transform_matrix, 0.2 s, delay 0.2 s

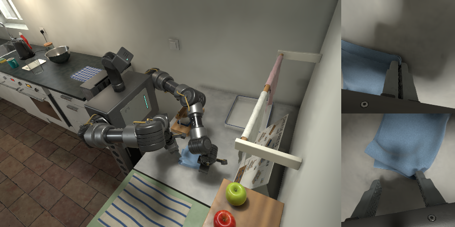R 357 2 76, 15 24 -96, 69 -72 -7, 57. L 524 -6 24, -23 14 -96, 10 -98 -17, 3. Base. Camera 829 -580 1026, -47 58 -66, 84 52 -14
right matrix: 0.709 0.688 0.153 0.357 0.649 -0.722 0.239 0.002 0.275 -0.070 -0.959 0.076; gripper: 0.057
left matrix: 0.967 0.104 -0.234 0.524 0.141 -0.979 0.144 -0.006 -0.214 -0.172 -0.962 0.024; gripper: 0.003
base: 0.000 0.000 0.000

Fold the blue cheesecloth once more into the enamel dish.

right matrix: 0.874 0.447 0.191 0.371 0.410 -0.889 0.204 -0.012 0.261 -0.100 -0.960 0.067; gripper: 0.052
left matrix: 0.967 0.104 -0.234 0.524 0.141 -0.979 0.145 -0.006 -0.214 -0.173 -0.961 0.024; gripper: 0.000
